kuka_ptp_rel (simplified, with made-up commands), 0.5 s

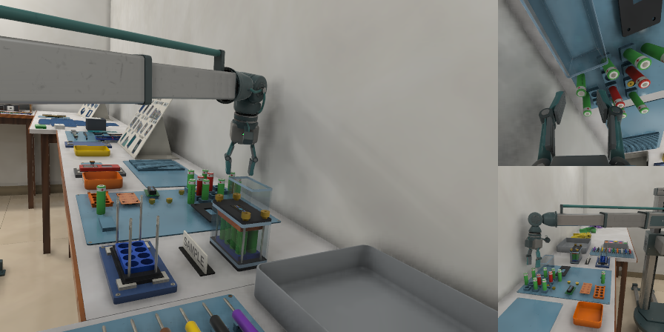R joints 63 92 236 235 7 -85 -43, 513 -840 892, 16 -6 -98, 35 94 0, 51. Torso joints 586. Base. Camera -307 -379 1086, 84 -50 -19, -50 -86 9

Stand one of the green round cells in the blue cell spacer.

PTP_REL {A1 -0.11, A2 -1.18, A3 1.0, A4 1.0, A5 0.00, A6 1.18, A7 -0.03}
GRIP(31.6)
